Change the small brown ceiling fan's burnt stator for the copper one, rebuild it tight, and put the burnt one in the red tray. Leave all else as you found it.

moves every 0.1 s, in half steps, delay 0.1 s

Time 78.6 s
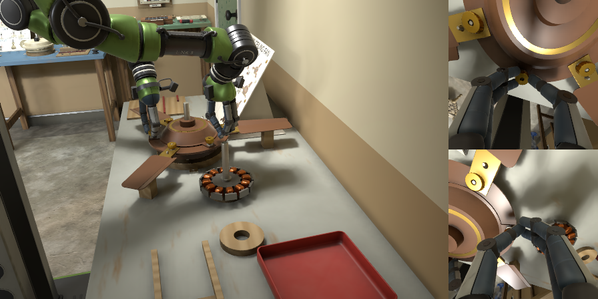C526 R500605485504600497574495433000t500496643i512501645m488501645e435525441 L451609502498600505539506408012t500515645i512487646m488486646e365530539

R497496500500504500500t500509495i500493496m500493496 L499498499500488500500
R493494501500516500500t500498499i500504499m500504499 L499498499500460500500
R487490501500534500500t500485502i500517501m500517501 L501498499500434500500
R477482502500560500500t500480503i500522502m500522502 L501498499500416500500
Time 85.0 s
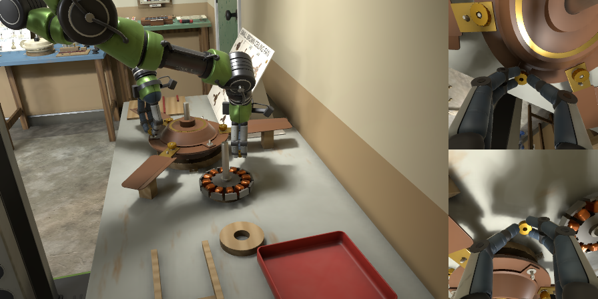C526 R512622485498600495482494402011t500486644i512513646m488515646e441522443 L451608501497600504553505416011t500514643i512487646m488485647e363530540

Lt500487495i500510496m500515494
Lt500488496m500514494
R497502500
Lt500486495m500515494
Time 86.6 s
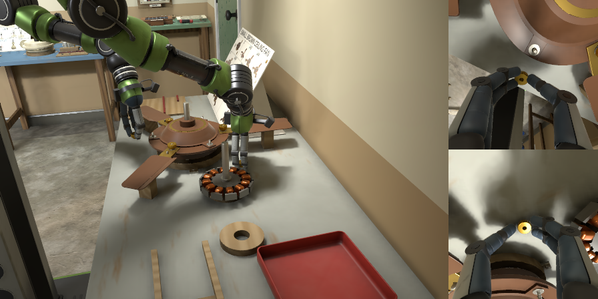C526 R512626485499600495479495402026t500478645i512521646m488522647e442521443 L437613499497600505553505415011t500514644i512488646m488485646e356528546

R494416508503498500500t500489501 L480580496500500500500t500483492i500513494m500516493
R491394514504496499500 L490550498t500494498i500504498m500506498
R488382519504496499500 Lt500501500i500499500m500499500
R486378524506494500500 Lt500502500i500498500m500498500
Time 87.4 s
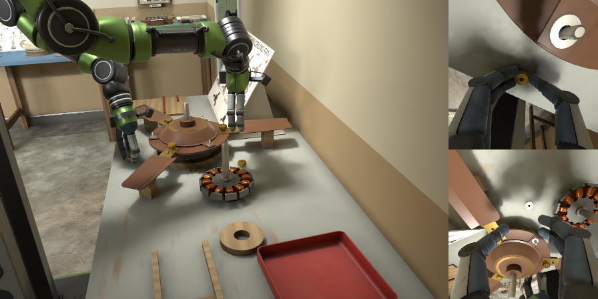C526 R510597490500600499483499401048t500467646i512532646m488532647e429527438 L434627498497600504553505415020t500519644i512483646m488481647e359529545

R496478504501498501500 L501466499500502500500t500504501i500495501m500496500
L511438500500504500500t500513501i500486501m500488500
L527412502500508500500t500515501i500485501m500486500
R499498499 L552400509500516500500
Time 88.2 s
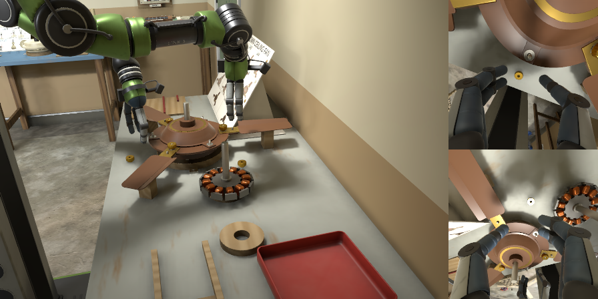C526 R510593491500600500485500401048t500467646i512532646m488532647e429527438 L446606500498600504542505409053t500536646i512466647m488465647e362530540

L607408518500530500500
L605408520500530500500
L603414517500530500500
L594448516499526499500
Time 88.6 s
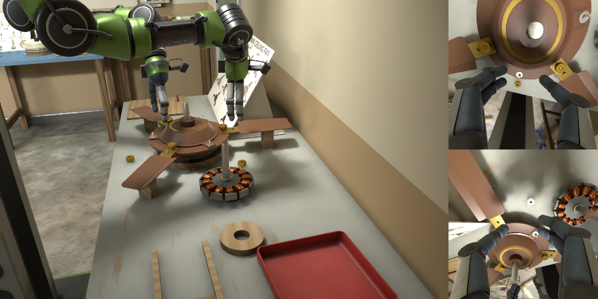C526 R510593491500600500484500401048t500467646i512532646m488532647e429527438 L463592503499600504527504404053t500536646i512466647m488465647e376531535

L579492514499522499500
L552546509500516500500
L528584507
L510588502500504500500
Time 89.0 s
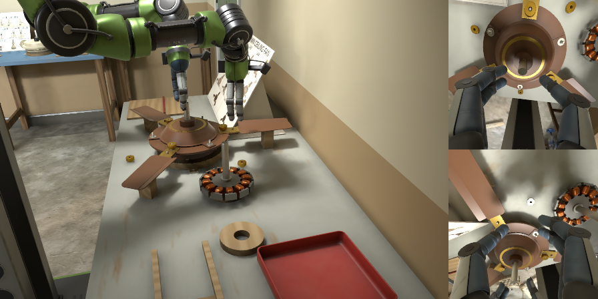C526 R510593491500600500485500401048t500467646i512532646m488532647e429527438 L475591505499600504515504401053t500536646i512466647m488465647e387531533

L500574500t500496500i500505500m500504500
L497546500t500495500i500506500m500505500
Lt500495500m500505500
L497510500t500495500i500506500m500505500
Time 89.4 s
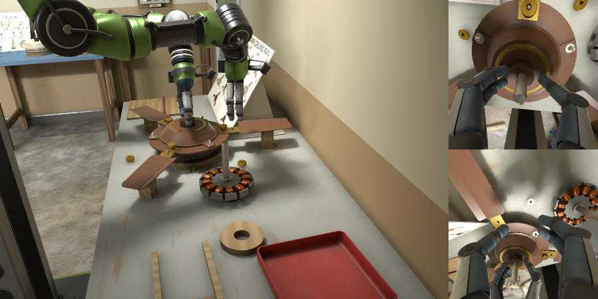C526 R510593491500600500485500401048t500467646i512532646m488532647e429527438 L475602505499600504514504401046t500532646i512470647m488468647e389531533

Lt500495500i500506500m500506500
Lt500495500i500506500m500506500
Lt500494500i500501500m500506500
Lt500494498i500506498m500505499
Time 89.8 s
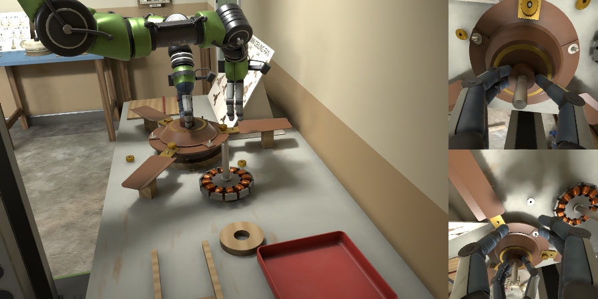C526 R510593491500600500485500401048t500467646i512532646m488532647e429527438 L475603505499600504514504401036t500527646i512474647m488473647e389531533

L499500499t500482494i500516495m500514496
L499498499t500471487i500524491m500523492
L499490499t500469485i500526490m500525490
L497476500i500527490m500526491
L497456500m500526490
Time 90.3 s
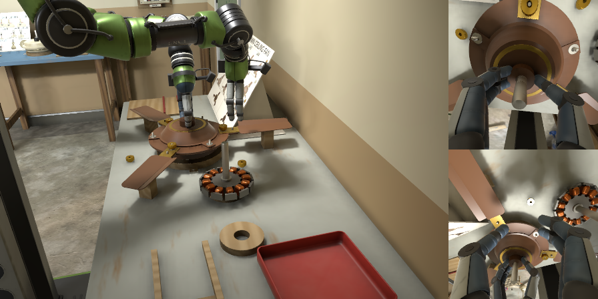C526 R510593491500600500484500401048t500467646i512532646m488532647e429527438 L475603505499600504515504401033t500524644i512475647m488474647e389531533

L497434500t500471487
L499400499
L499374501
L500360511500498500500
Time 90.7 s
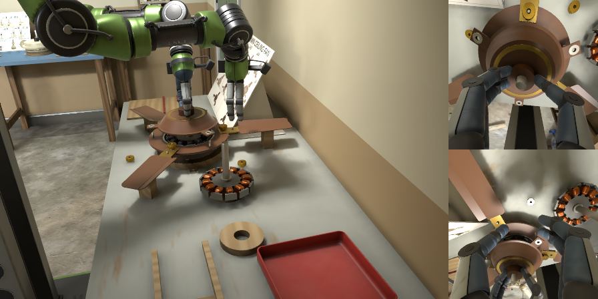C526 R510593491500600500485500401048t500467646i512532646m488532647e429527438 L475590505500600503514503401033t500524644i512475647m488474647e387531533

L498366527500496500500
L496404561500492500500
R496498501 L495446592500488500500
R488494505499498499500 L494482614501484501500
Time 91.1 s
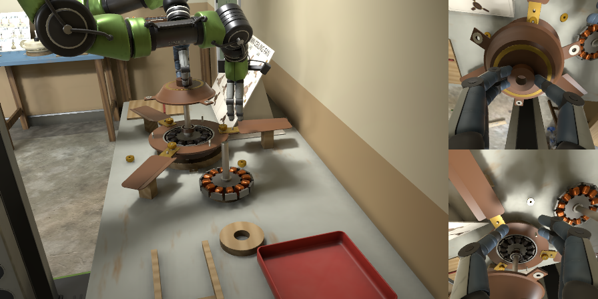C526 R510593491499600500485500401048t500467646i512532646m488532647e429527438 L475573512500600503518503402033t500524644i512475647m488474647e387531534

R473488512 L494500626501484501500
R447476522499494499500 L492506627501484501500
R422464531497492500500 L492508630500484500500
R402456539499490501500 L491510628500482500500
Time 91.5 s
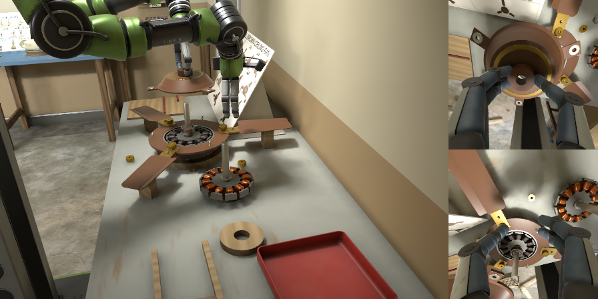C526 R504590494500600499487499401048t500467646i512532646m488532647e424528438 L475574532499600503526503403033t500524644i512475647m488474647e386531535

R392450545499488501500 L491510628501482499500
R388448547499488501500 L494510629503482500500
R388452547499490501500 L494508626503484500500
R395470543497490500500 L496506607503486500500
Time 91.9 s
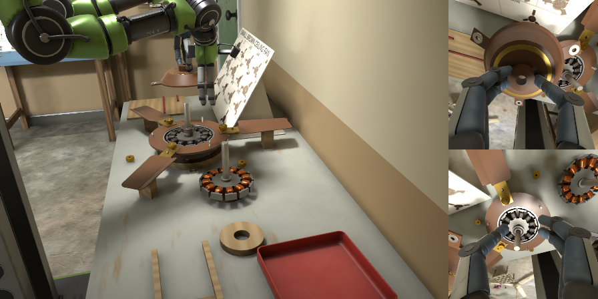C526 R487583501500600498493498400048t500467646i512532646m488532647e415530435 L474576551499600503535503406033t500524644i512475647m488474647e387531537

R407494537499492501500 L495504583503488500500
R434516526 L495502551
R463528513
R484526504500498500500
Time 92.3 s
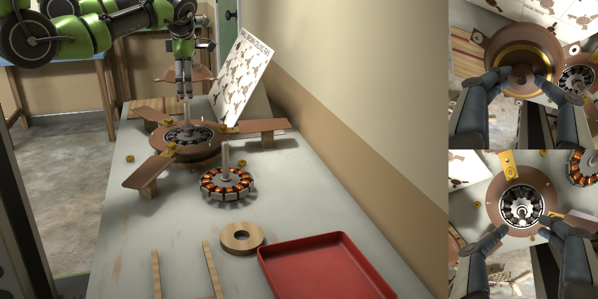C526 R476583506500600497496497400048t500467646i512532646m488532647e410531433 L473577562499600503540503408033t500524644i512475647m488474647e389531539

hold
L500496500
hold
hold
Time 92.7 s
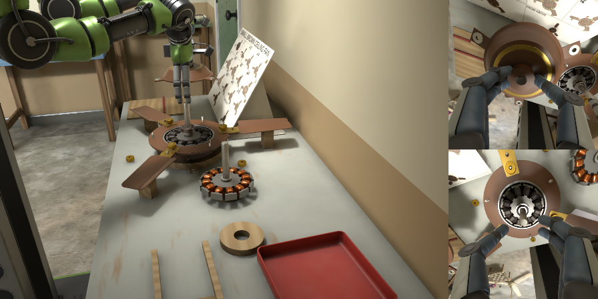C526 R475585506500600497497497400048t500467646i512532646m488532647e410531433 L473577563499600504540504408033t500524644i512475647m488474647e389531540

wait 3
L499496496
R497498497
hold
hold
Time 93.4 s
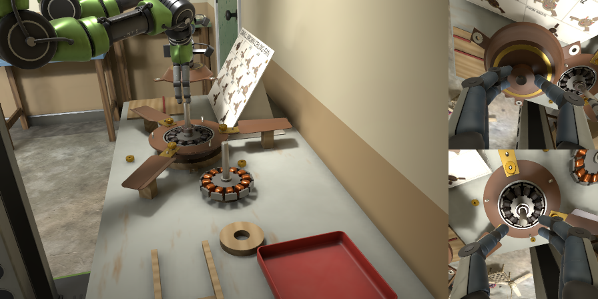C526 R475585506500600497497497400048t500467646i512532646m488532647e409531433 L473577563499600504540504408033t500524644i512475647m488474647e390531540

R497510497i500499500m500499500
R499524496501500501500
R500552497
R500576497
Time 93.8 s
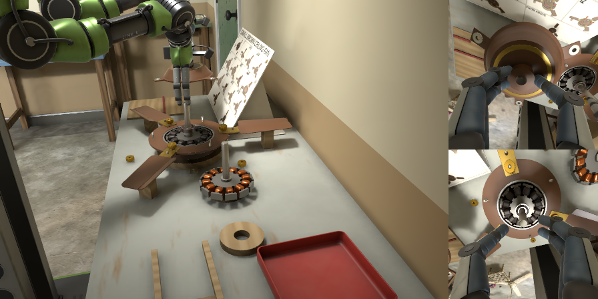C526 R475588506499600497497497400048t500467646i512532646m488532647e409531433 L473577563499600504540504408033t500524644i512475647m488474647e389531539

R499594499501500499500
R499598499
R497584500
R496562498t500505500i500496500m500495500
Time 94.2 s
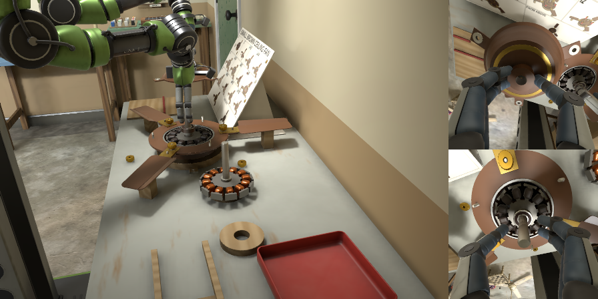C526 R475603506499600498497498400048t500467646i512532646m488531647e411531434 L473577563499600504540504408033t500524644i512475647m488474647e390531539

R497538497t500506500i500495500
Rt500506500i500495500m500494500
R499508499t500506500i500495500m500494500
Rt500506500i500495500m500494500
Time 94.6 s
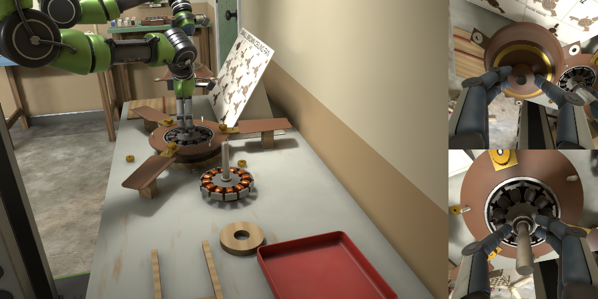C526 R475608506500600498497498400035t500473646i512526646m488525647e411531434 L473577563499600504540504408033t500524644i512475647m488474647e389531539

Rt500501500i500495500m500494500
Rt500505499i500498500m500496499
Rt500513496i500492498m500491497
Rt500521492i500486496m500485495 Lt500471488m500527489
R499498499t500523491i500484495m500483494
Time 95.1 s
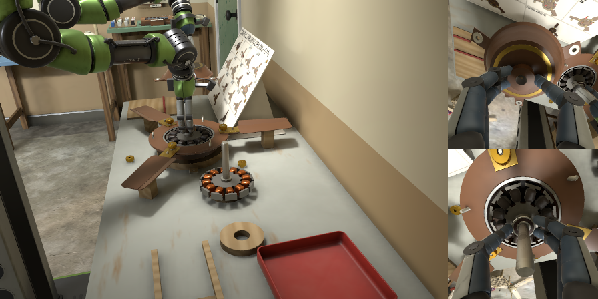C526 R475608506500600498497498400031t500475646i512524647m488523647e411531434 L473577563499600504540504408033t500524644i512475647m488474647e390531540

R499486499i500483494m500482494
R497472497
R497446497 L497496497
R497420497
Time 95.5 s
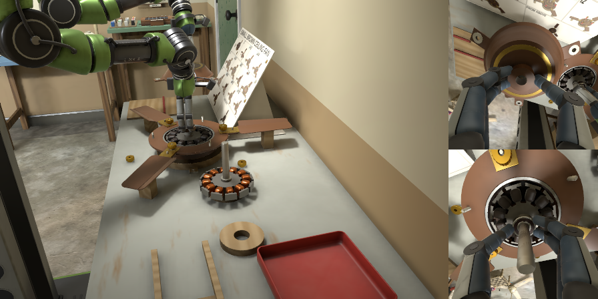C526 R475606506500600498497498400030t500476645i512523646m488523647e410531434 L473577563499600504540504408033t500525645i512475647m488474647e389531540

R500392497
R499380493
R498398466
R498434433
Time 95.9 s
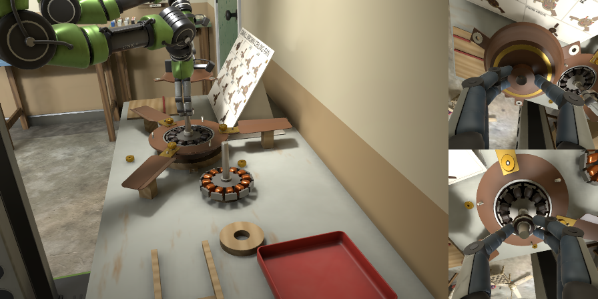C526 R475590505500600498497498400030t500476645i512523646m488523647e409531432 L473577563499600504540504408033t500525645i512475647m488474647e389531539

R497482399
R498518380499498501500
R498542371
R498554368
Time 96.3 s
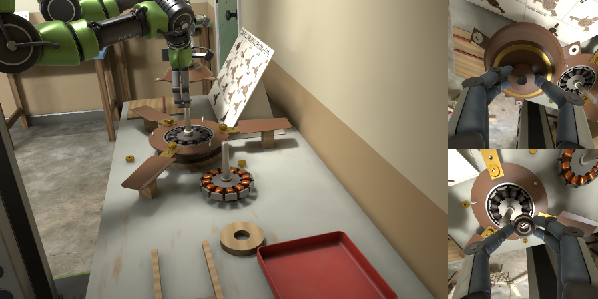C526 R475587491500600498497498400030t500476645i512524646m488523647e402532426 L473577563499600504540504408033t500525645i512475647m488474647e389531539

R497560370500498500500
R495562371
R496564372
R496566372499498499500
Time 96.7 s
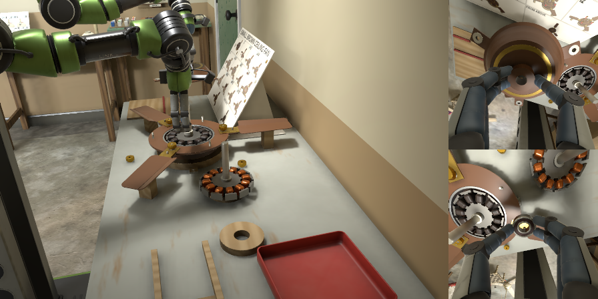C526 R475596471499600499498499400030t500476645i512524646m488523647e394531424 L473577562499600504540504408033t500525645i512475647m488474647e389531539

R496568372
R498568374
R498570374497498500500
R498572377
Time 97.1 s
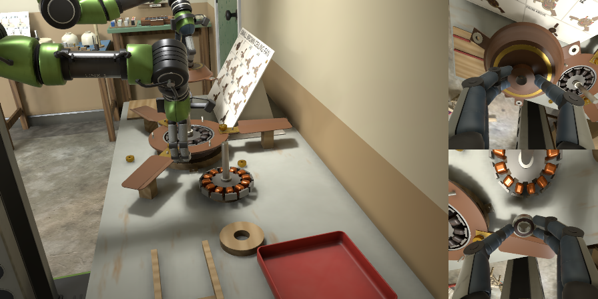C526 R475607452500600499499499400030t500476645i512524646m488523647e391531426 L473577562499600504540504408033t500525645i512475647m488474647e390531540

R497580391
R498588412500498500500
R498580442
R498568469t500516494i500487496m500486495
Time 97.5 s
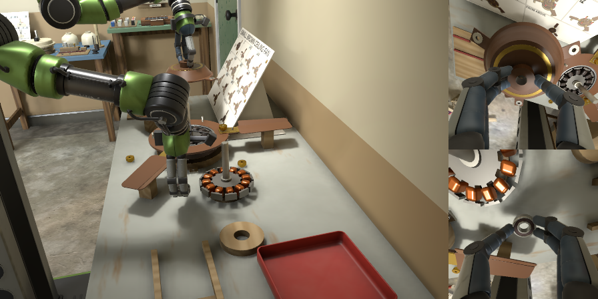C526 R475619435500600499500499400030t500476645i512524646m488523647e396531427 L473577562499600504540504408033t500525645i512475647m488474647e390531540

R499542487t500506499i500496499m500495499
R499524496t500499500i500501500m500501500
Rt500498500i500502500m500502500
R499502499t500497500i500503500m500503500
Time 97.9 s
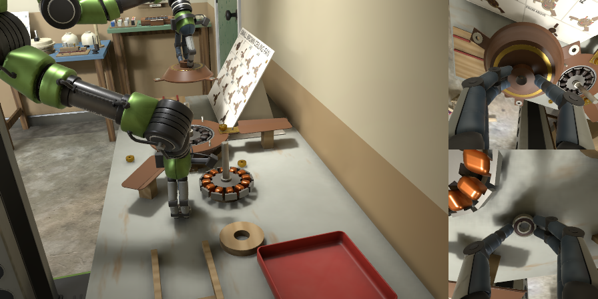C526 R475627433499600499500499400033t500474645i512525647m488525647e399531427 L473577562499600504540504408033t500525645i512475647m488474647e389531539

Rt500497500i500504500m500504500
R499496499t500494500i500505500m500506500
R499482499t500496500
R499464501t500505500i500495500m500494499
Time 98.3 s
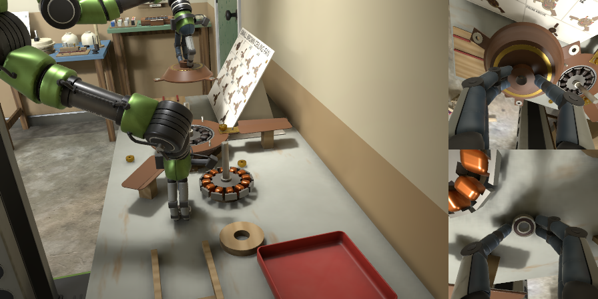C526 R475627433500600498500498400043t500470645i512530647m488530647e399531427 L473577562499600504540504408033t500525645i512475647m488474647e389531539

R498438518t500505500i500495500m500494499
R497416538t500505500i500495500m500494500
R496412569m500498500
R498416595500502500500t500509497i500493498m500493498
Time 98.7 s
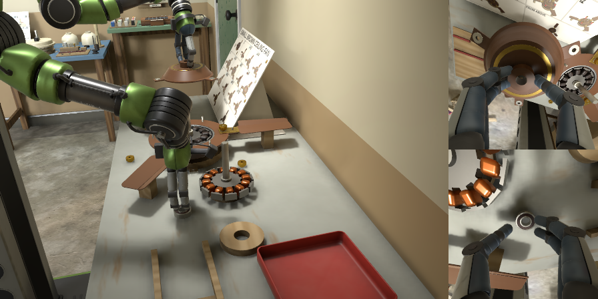C526 R475617436500600498500498400034t500474645i512525647m488525647e394531427 L473577562499600504540504408033t500525645i512475647m488474647e390531539

R497426615t500504499i500497499m500497499
R499430623500502500500t500509497i500492498m500492498
R498432627t500496502i500502501m500502501
R498432627t500495502
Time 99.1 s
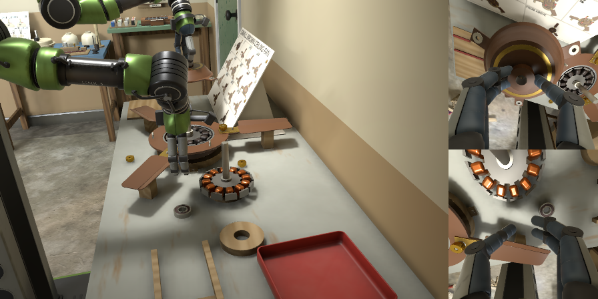C526 R475606453500600497499497400020t500482643i512519645m488519645e392531425 L473577562499600504540504408033t500525645i512475647m488474647e390531540

R496432629503502500500
R496432629
R498432627
R498432627503502500500
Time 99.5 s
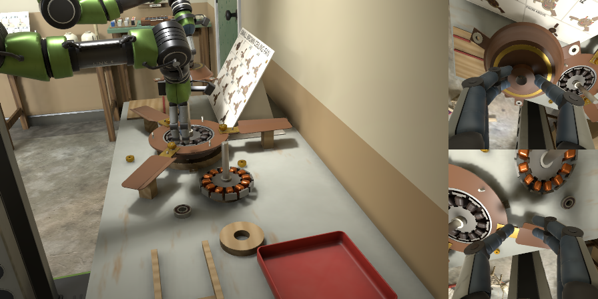C526 R475595472500600497499497400030t500476646i512523646m488522646e396531424 L473577562499600504540504408033t500525645i512475647m488474647e390531540

R498432627
R498434627
R498444624501502499500
R498458616
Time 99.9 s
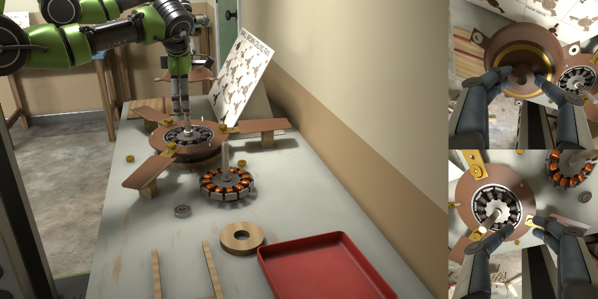C526 R475585492500600498498497400030t500476646i512523646m488522646e405531428 L473577562499600504540504408033t500525645i512475647m488474647e389531539

R497488585500502500500
R497512552
R496520523
Lt500472489m500527488
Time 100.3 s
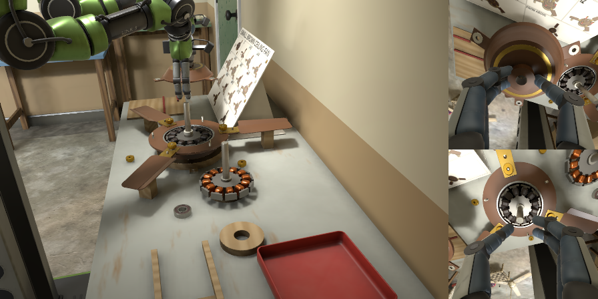C526 R475584506500600497497497400030t500476646i512523646m488522646e410531433 L473577563499600504540504408033t500525645i512475647m488474647e389531539

hold
hold
hold
R500514497
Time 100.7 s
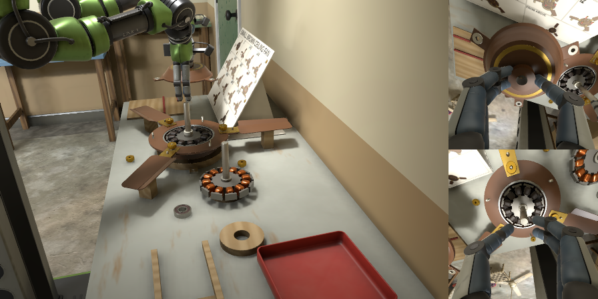C526 R475585506500600497497497400030t500476646i512523646m488522646e410531433 L473577562499600504540504408033t500525645i512476647m488475646e389531539

R500530497
R500562497
R500588497501500499500
R497610497
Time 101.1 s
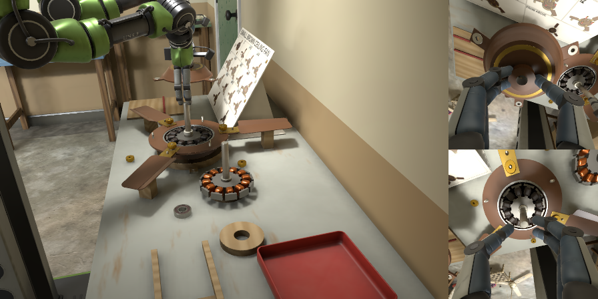C526 R475590506500600497497497400030t500476646i512523646m488522646e410531433 L473577563499600504540504408033t500526645i512476647m488475646e389531539

R497614497
R497596497
R499572499t500504500i500496500m500496500
R499544499t500505500i500495500
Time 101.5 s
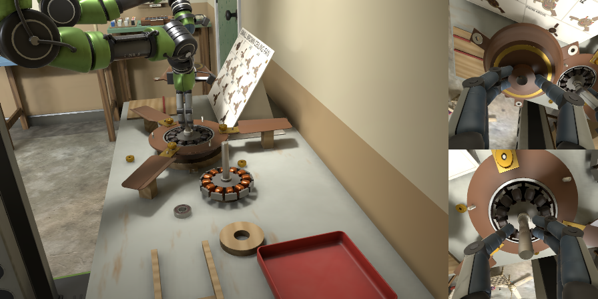C526 R475607506500600498497498400030t500476646i512523646m488522646e412531435 L473577563499600504540504408033t500526645i512476647m488475646e389531539

Rt500505500m500495500
Rt500505500i500495500m500495500
Rt500505500i500495500m500499500
Rt500503500i500495500m500501500
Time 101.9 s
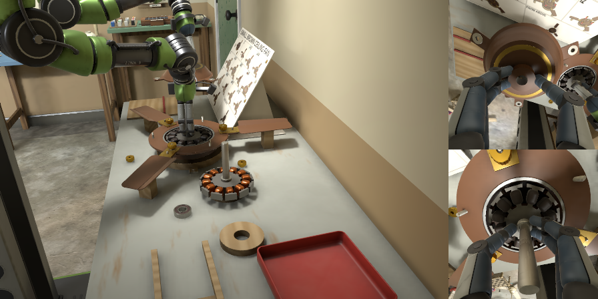C526 R475611506500600498497498400019t500482646i512517647m488519647e412531435 L473577563499600504540504408033t500526645i512476647m488475646e389531539

Rt500504499i500498499m500496499
Rt500512495i500492497m500489497
Rt500519491i500486494m500483494
Rt500520490i500484493m500482493
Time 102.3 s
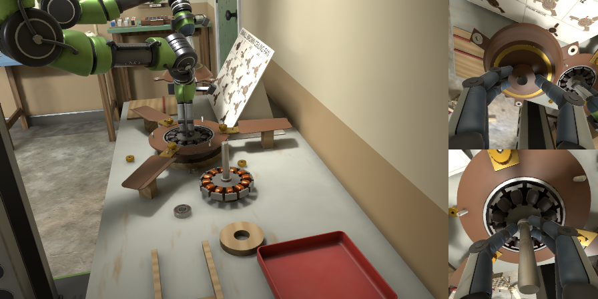C526 R475611506500600498497498400016t500484645i512516646m488518647e412531435 L473577563499600504540504408033t500526645i512476647m488475646e389531539

R497488497
R497472497i500485494
R497440497m500482493
R497412497t500518492
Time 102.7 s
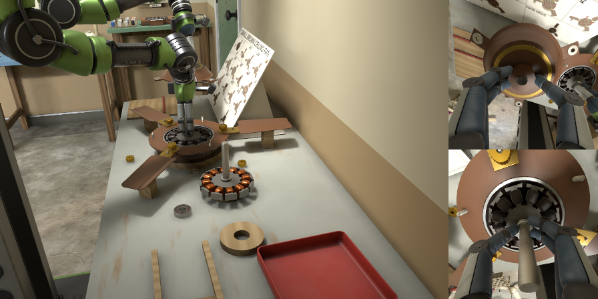C526 R475609506500600498497498400014t500485644i512515646m488517646e411531434 L473577563499600504540504408033t500526645i512476647m488475646e389531539

R497386497
R500374494
R509380475
R520398448
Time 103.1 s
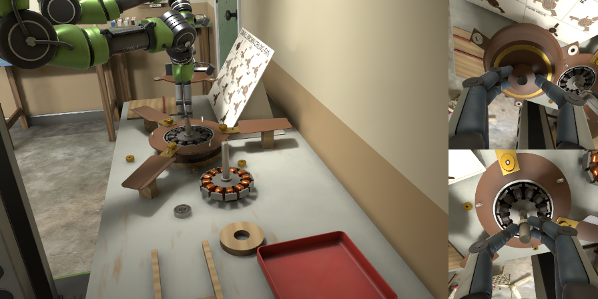C526 R475592506501600498497498400014t500485644i512515646m488517646e409531432 L473577563499600504540504408033t500526645i512476647m488475646e389531539

R537434417
R548468393
R554492379
R556502372
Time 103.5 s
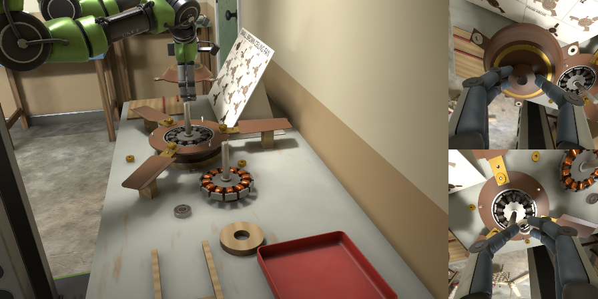C526 R481582494500600498497498400014t500485644i512515646m488517646e408531430 L473577563499600504540504408033t500526645i512476647m488475646e389531539

R557506371
R557506371
R560508371
R559508372 Lt500470487m500526489
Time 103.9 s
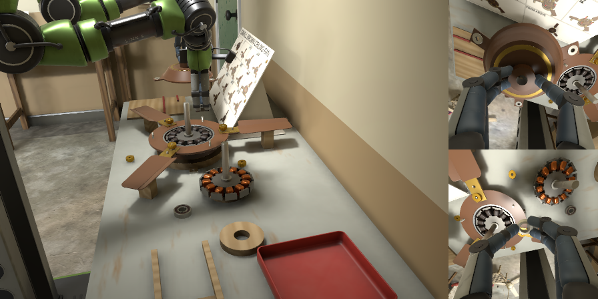C526 R490583474500600499497499400014t500485644i512515646m488517646e409531429 L473577562499600504540504408033t500526645i512476647m488475646e389531539

R554520379
R548532393
R533542423
R517544454
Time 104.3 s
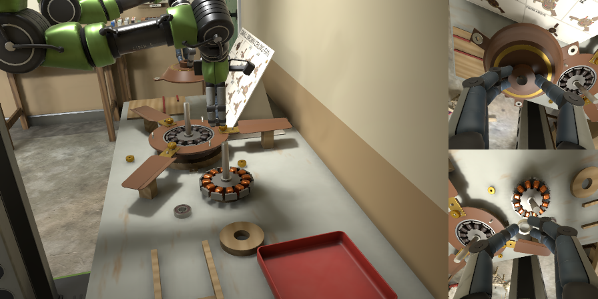C526 R499587456500600499497499400014t500485644i512515646m488517646e413531428 L473577562499600504540504408033t500525645i512476647m488475646e389531539

R506532480
hold
hold
hold
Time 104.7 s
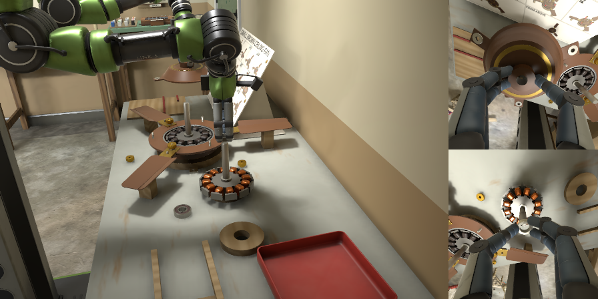C526 R501592452500600498497498400014t500485644i512515646m488517646e414531428 L473577562499600504540504408033t500525645i512476647m488475646e389531539

hold
R499504501
R498510504
R498512504
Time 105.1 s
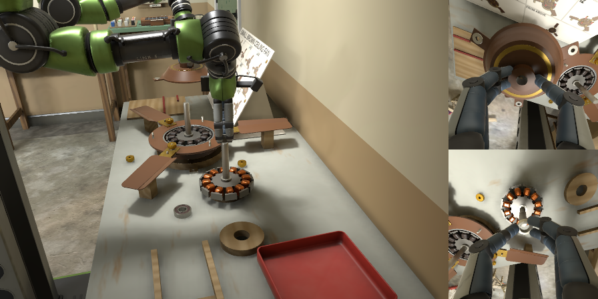C526 R501592453500600498497498400014t500485644i512515646m488517646e414531428 L473577562499600504540504408033t500525645i512476647m488475646e389531539

R497512503
R499512501
R497510500
hold
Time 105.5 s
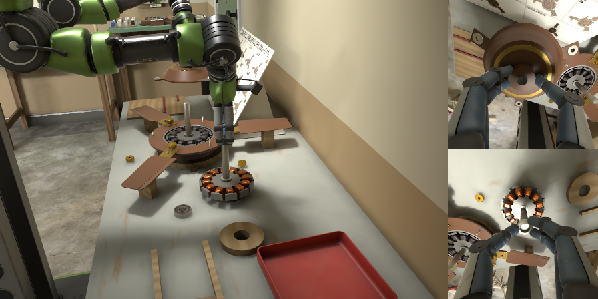C526 R501594453500600498497498400014t500485644i512515646m488517646e414531428 L473577562499600504540504408033t500525645i512476647m488475646e389531539

hold
hold
R497500500
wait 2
Rt500517493i500484493m500481492
R499502499
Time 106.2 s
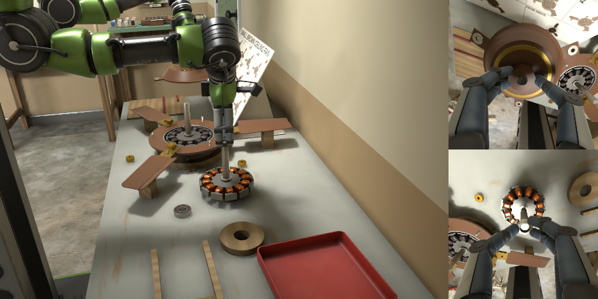C526 R501595453500600498497498400014t500485644i512515646m488517646e414531428 L473577562499600504540504408033t500525645i512476647m488475646e389531539

R499512499
R499526499
R499550499
R497574500
